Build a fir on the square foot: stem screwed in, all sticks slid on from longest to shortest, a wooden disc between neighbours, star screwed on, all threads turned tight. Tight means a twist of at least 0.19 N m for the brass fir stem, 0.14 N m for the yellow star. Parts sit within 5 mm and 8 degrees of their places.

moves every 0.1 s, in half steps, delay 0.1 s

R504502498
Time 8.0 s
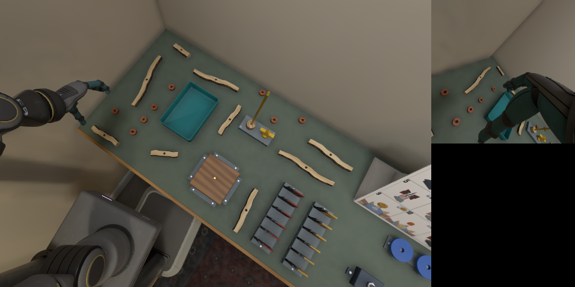C576 R418617305500600500542500591081t513490603i518589604m503590605e418559201

R504496498
R504484498e497482515
R504464498e499464513
R504446498e499448513
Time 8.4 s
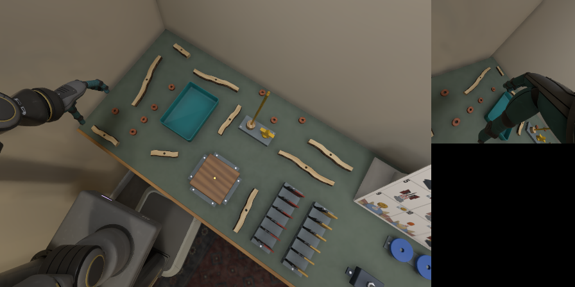C576 R418615305500600500542500591081t513490603i518589604m503590605e418559201

R504436498e499442513
R504436498e499440513
R503438499e497440515
R503444499e497440515
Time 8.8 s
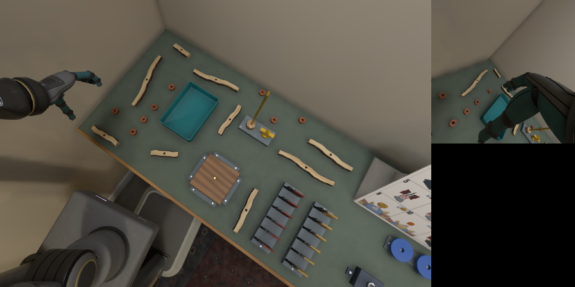C576 R418606305500600500542500591081t513490603i518589604m503590605e418551201

R503456499e498440518
hold
hold
hold
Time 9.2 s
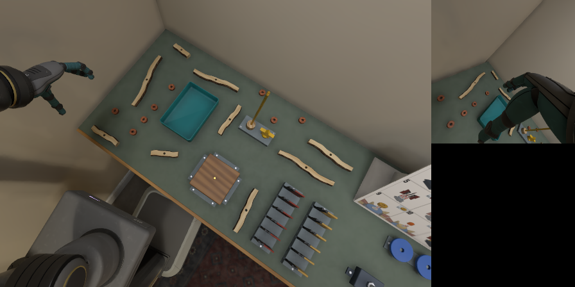C576 R418599305500600500542500591081t513490603i518589604m503590605e418542201

hold
hold
B504499494
R504500498 B512496479
B522492461
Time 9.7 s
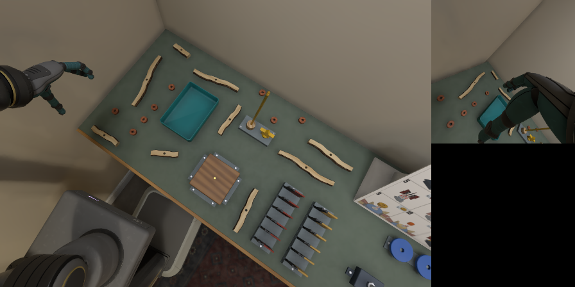C576 R418599305500600500542500591081t513490603i518589604m503590605e419541201

B528490450
B529490450
B523492460
B512496478
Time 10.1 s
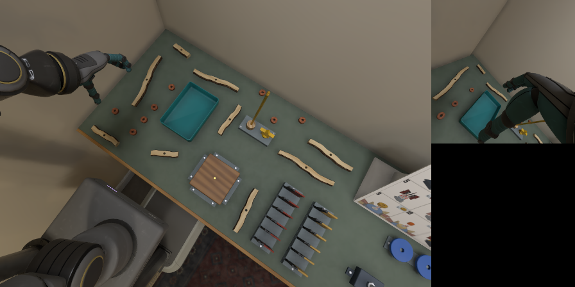C576 R441599312500600500553500585081t513490603i518589604m503590605e428541208

hold
hold
hold
hold
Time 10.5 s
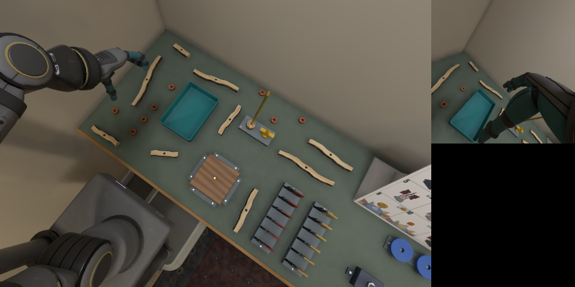C576 R447598313500600500556500583081t513490603i518589604m503590605e430541210

R521500501502506501500t500501501i500499501m500498500
R536496499502514504500t500507501i500493501m500493500
R563492502504526505500t500511501i500488501m500488500
R585490505504536505500t500514501i500490500m500488500
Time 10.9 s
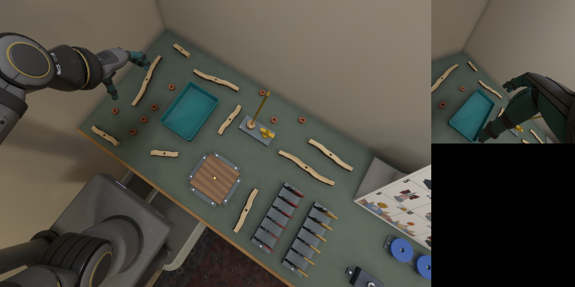C576 R449598313500600501558499581081t513492604i518586605m503587605e430541210

R601490506506544506500t500513500i500494499m500488500
R609492504506550506500t500512500i500493499m500488500
R608498503507552507500t500505500i500491500m500495500
R603504502508552505500t500504500i500496500m500495500
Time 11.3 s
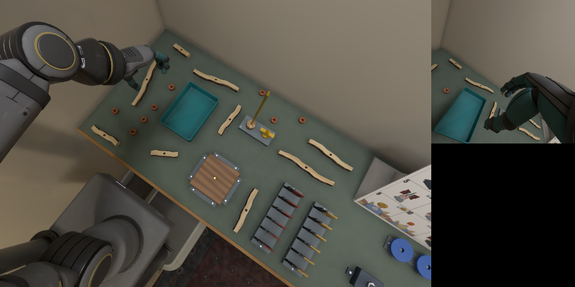C576 R462596314497600504574500567054t513507605i518575606m503572605e432541214

R596512502508552505500t500502500i500496500
R588520500509552504500t500507500m500497500
R580532497509552504500t500501500m500499500
R573540497509552504500t500507499i500495499m500497499
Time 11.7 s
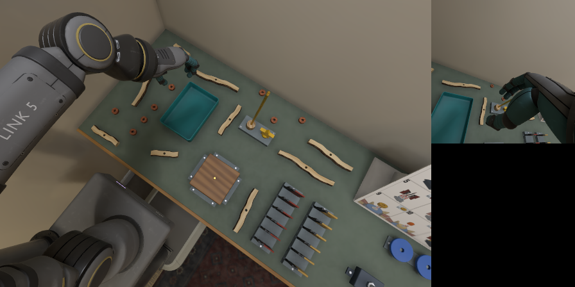C576 R477597314495599509590500544044t513512605i518568606m503568605e434541220

R564550496509552504500t500498500i500499500m500499500
R558558495509552501500m500501500
R552564493509552501500m500501500
R548568493510552499500i500501500m500501500
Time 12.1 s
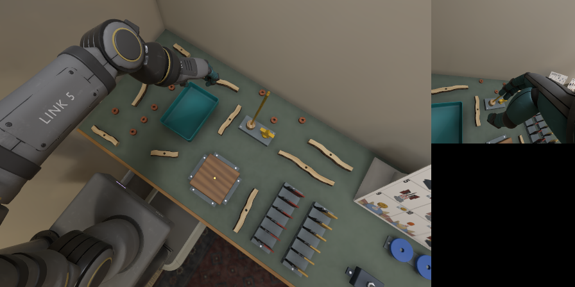C576 R487604314497599515598500518040t513513604i518566605m504566605e437542226

R545568493510552499500
R543570492510552499500
R543570492510552499500
R543572492510552499500
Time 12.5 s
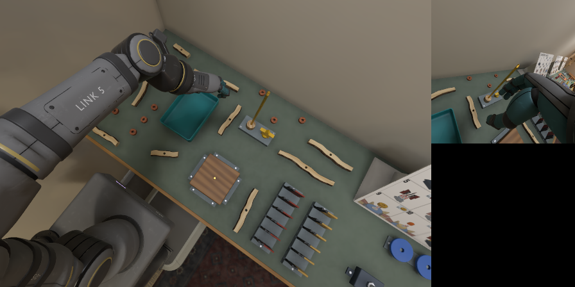C576 R494614313502598520599500490043t513512605i518567605m504567605e440544233

R543572492509552497500
R545572493509550497500
R544570495510550495500
R545570493508552495500
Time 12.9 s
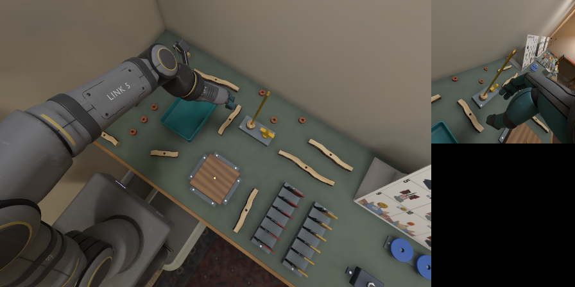C576 R500625312509597524593500463043t513512605i518567605m504567605e443548242

R542570494509552494500
R542572494509552494500
R542572494509552494500
R542572494507552493500
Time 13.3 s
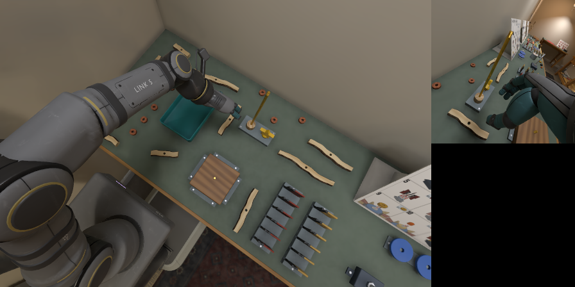C576 R507635312519595525579500439043t513512605i518567605m504567605e446554251

R542572494507552493500
R542572494505552492500
R542570494505552492500
R542570494505550492500
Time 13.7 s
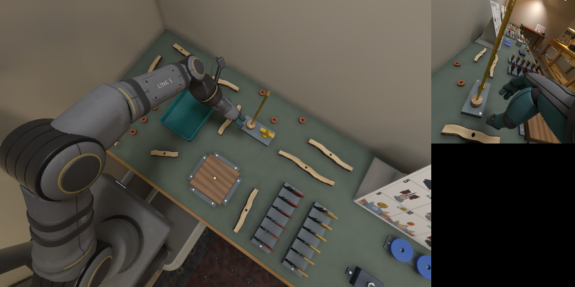C576 R514646311529593521559500419043t513512605i518567605m504567605e450564261

R538566496504546493500
R534558496504540493500
R527546496503532495500
R519532496500524496500
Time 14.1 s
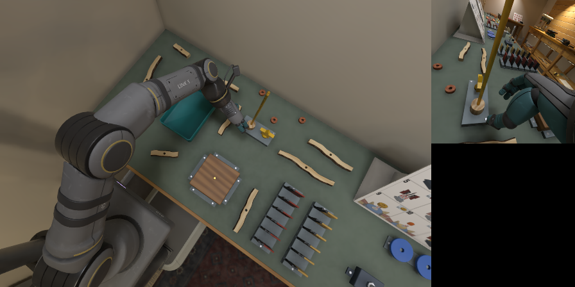C576 R520655310537592515537500407043t513512605i518567605m504567605e455577268

R511520498
R507512500501506498500
hold
hold
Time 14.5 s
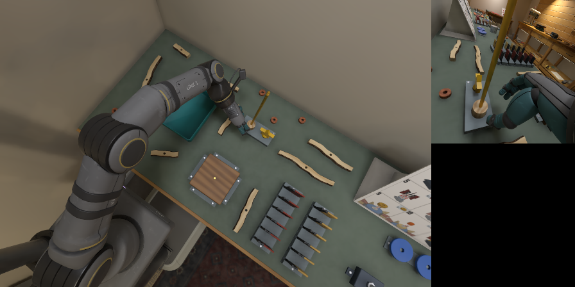C576 R522659310540591511527500404043t513512605i518567605m504567605e457583270

R501502498
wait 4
R504502498
R505504496
hold
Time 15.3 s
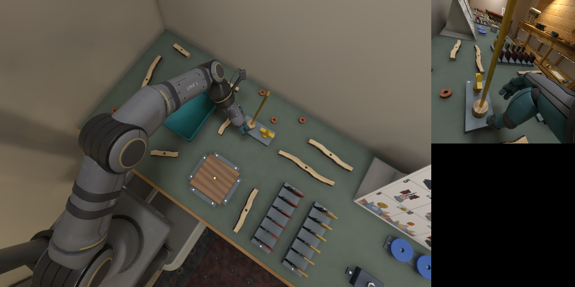C576 R522659310540591512527500404043t513512605i518567605m504567605e457583270

hold
hold
hold
R513512501
R524524504
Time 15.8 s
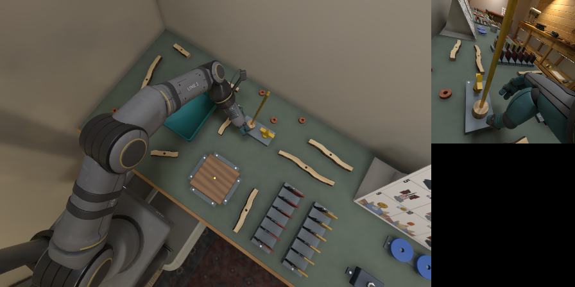C576 R523660309540591512527500404043t513512605i518567605m504567605e457583270

R536540504
R540548504
R536552504
R527550503
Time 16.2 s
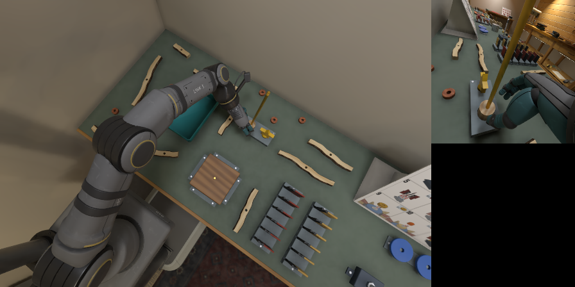C576 R527664310540591512527500404043t513512605i518567605m504567605e460589271

R515544503
R509536501
hold
hold
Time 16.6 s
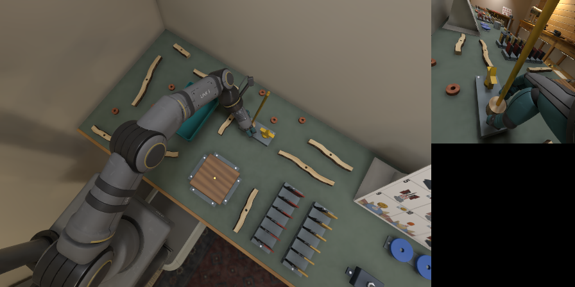C576 R530671311540591512527500404043t513512605i518567605m504567605e462596271

hold
Rt500503500i500497500m500497500
Rt500505500i500495500m500495500
Rt500505500i500495500
Rt500505500i500495500m500495500
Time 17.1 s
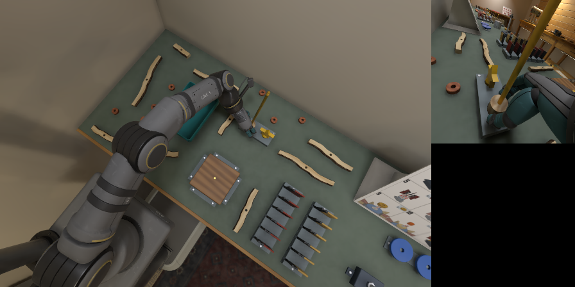C576 R530672311541591512527500404039t513514605i518565605m504565605e462597271

Rt500504500i500495500m500495500
Rt500504500i500495500
Rt500499500i500495500m500496500
Ri500500499m500496501
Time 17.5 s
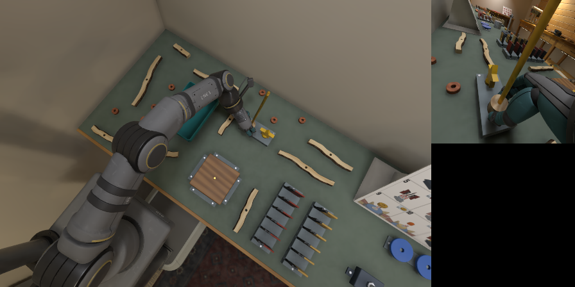C576 R530672311540591512527500404030t513516605i518559606m504559605e462597271

Rm500495500
Ri500501500m500498500
Rt501510498i500494499m500499499
Rt501518496i500489498m500497498
Rt501514497i500491498
Rt501514497i500491498m500496498
Rt501515497i499490498m500495499
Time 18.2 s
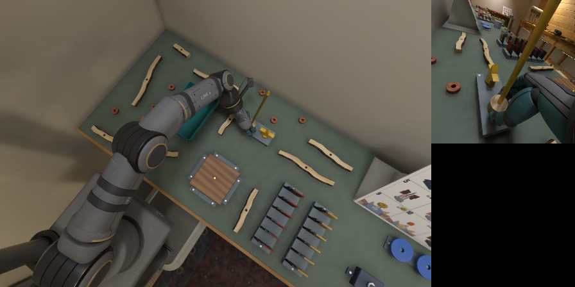C576 R530672311540591512527500404027t513518604i518557605m504557605e462597271

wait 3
R501484498
R501460498
R502426497500498500500
R503396495500496500500
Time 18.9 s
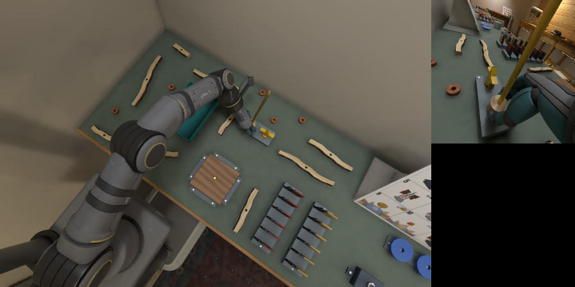C576 R530669311540591512527500404027t513518604i517558605m504557605e462596271

R507376485498488499500m500495498
R511368476500478500500t502518496i500488497
R516386465500466500500t502520495i500487496m500494498e468380453
R519410455500458500500i500486496
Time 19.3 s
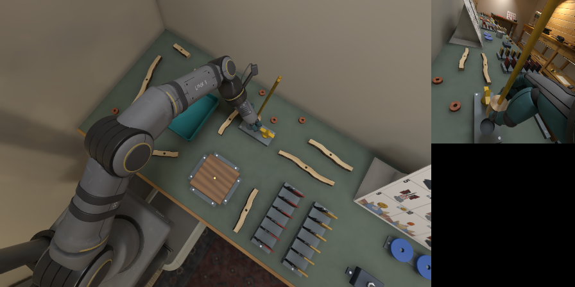C576 R531650309540591515534500406027t513518605i518557605m503557605e460582268

R521444449500452500500
R521466449498450499500
R519482448499448502500
R521490449499448502500
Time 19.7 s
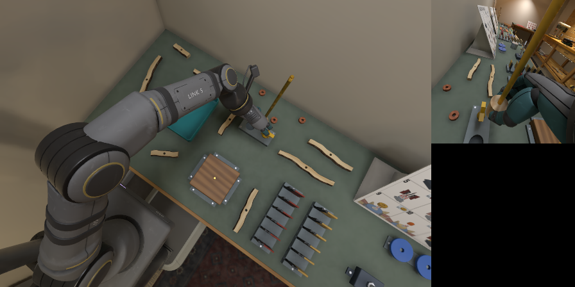C576 R534641302535590524556500417026t513518605i519557605m503557605e456566259

R521494449499448502500
R521494449500448500500
R521494449500448500500
R521494449500450500500
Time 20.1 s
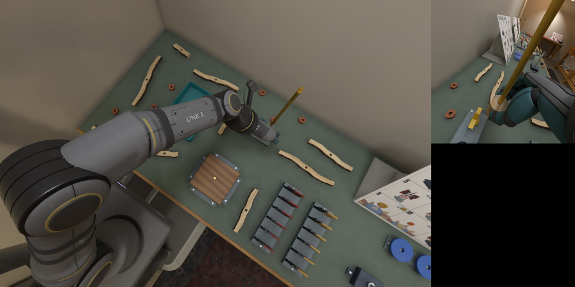C576 R537639295527591532577500436026t513518605i519557605m503557605e455558251

R520494454500452500500
R519494460500458500500
R516496468500468500500
R512496477500478500500
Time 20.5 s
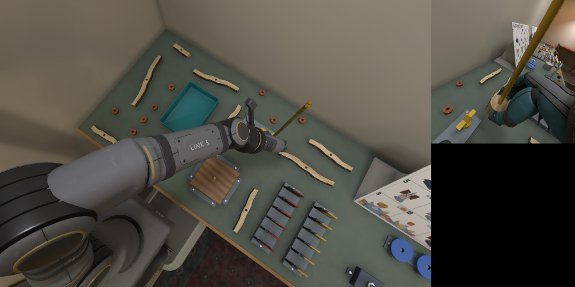C576 R539638288519591538590499457026t513518605i519557605m503557605e455553243

R509498487502486501500
hold
hold
hold
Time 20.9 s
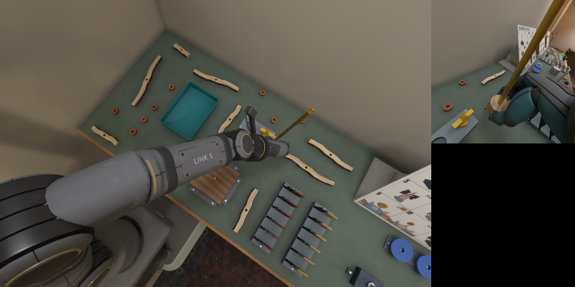C576 R540638286515590540593500464026t513518605i519557605m503557605e455552240

hold
hold
hold
R506500502
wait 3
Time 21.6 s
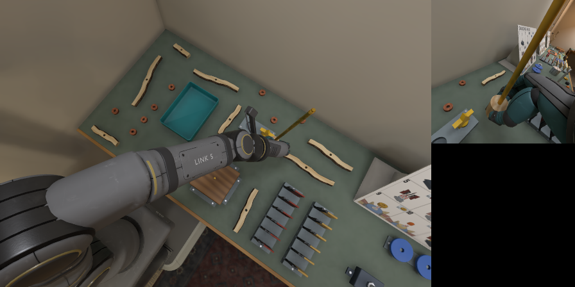C576 R540638286515590540594500465026t513518605i519557605m503557605e456552240

hold
B497502500
B490510500
B479521499
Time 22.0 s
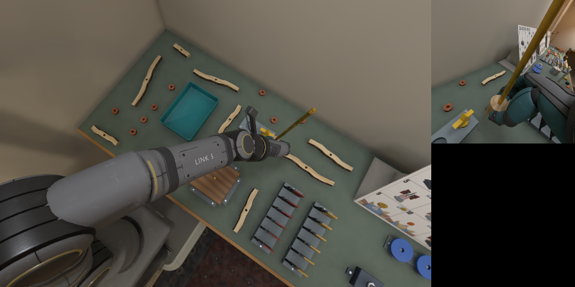C576 R540638286515590540594500465026t513518605i519557605m503557605e455552240

B468531499
B461537500
B457541500
B457541500
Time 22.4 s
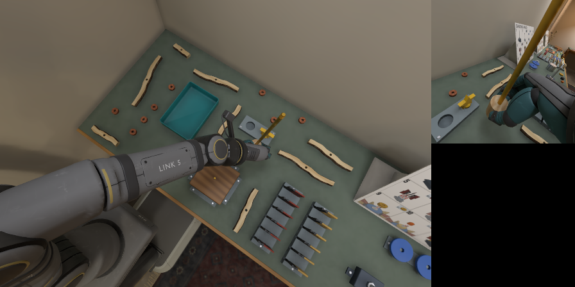C576 R524638283515590540593500464026t513518605i519557605m503557605e439551237

B460537500
R488496511498500499500 B467532500
B476524500
B487513500
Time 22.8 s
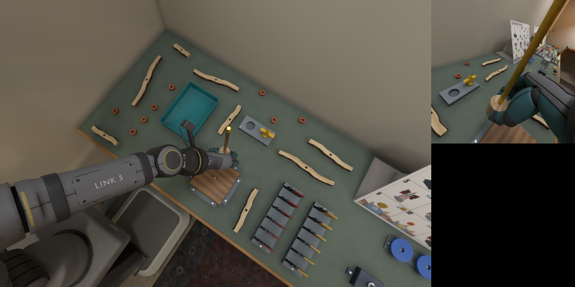C576 R502638278515590540593500464026t513518605i519557605m503557605e416551232

hold
hold
hold
hold
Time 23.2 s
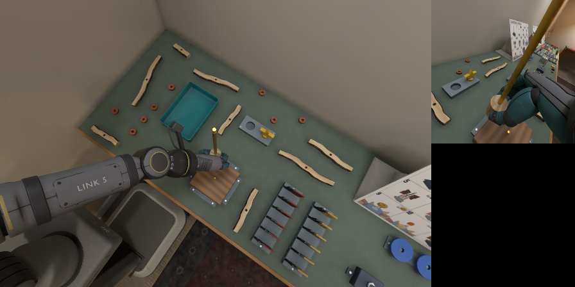C576 R498638277515591540593500464026t513518605i519557605m503557605e411551232

Rt503520494i498486495m501493497
hold
hold
hold
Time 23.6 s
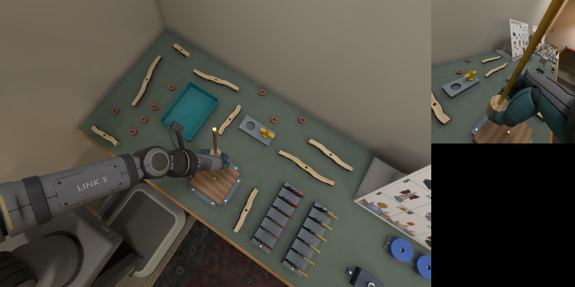C576 R498638277515591540593500464026t513518604i517557605m504557605e411551232

R501506491500494500500
R503516481500486500500m500495499
R504530464500476500500
R504542450500466500500
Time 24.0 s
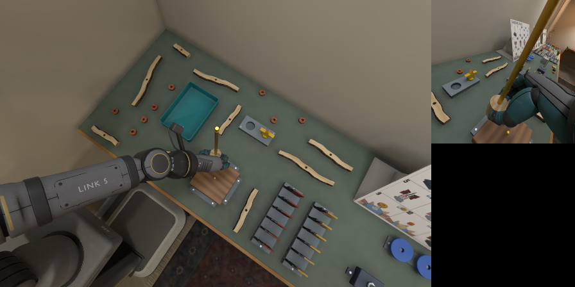C576 R498639276514591540594500466026t514518604i517557605m504556605e411551231

R503552440500458500500
R502556435498454499500
R503554433498452499500t501520495m501494498
R506552432498452499500
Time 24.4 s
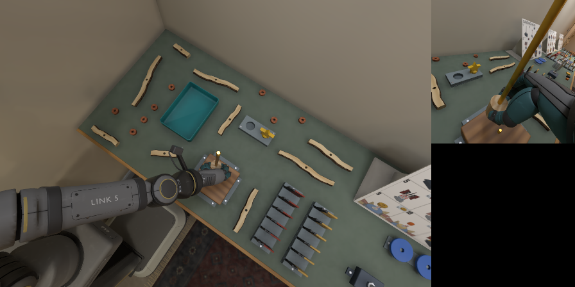C576 R498647268506591542599500486026t514518604i517557605m504557605e411554237

R505548437501456498500
R504546443500460500500e552538512
R502536456500470500500
R502524471500478500500
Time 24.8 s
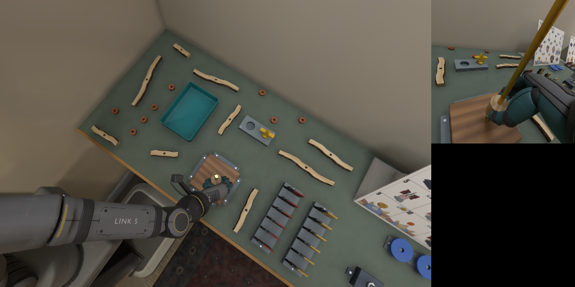C576 R498655258497591542599499510027t513518604i517557605m504557605e418560240

R502514482
R501506491
hold
hold
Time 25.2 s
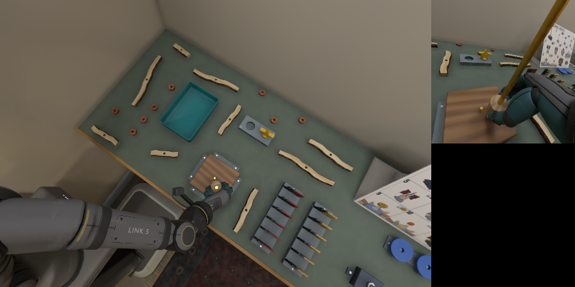C576 R498658254493591541598499519027t513518605i517557605m504557605e422563241

hold
hold
hold
Rt500520495
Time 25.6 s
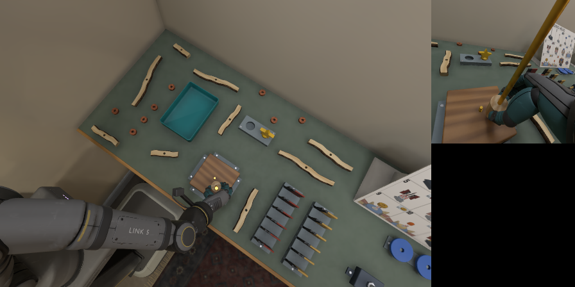C576 R498658254493591541598499520027t513518605i517557605m504557605e422563241

hold
R497496501
hold
hold
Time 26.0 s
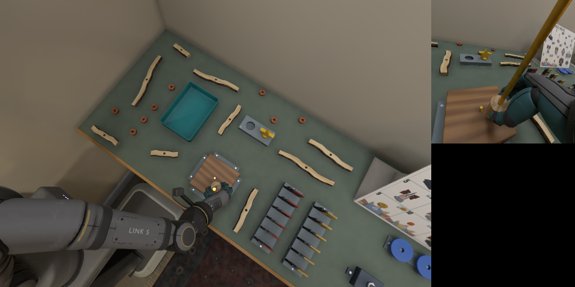C576 R498658254493591541598499520027t512518605i517557605m504557605e422563241

R499498502
hold
Rt503521494i500487496m500494497
hold
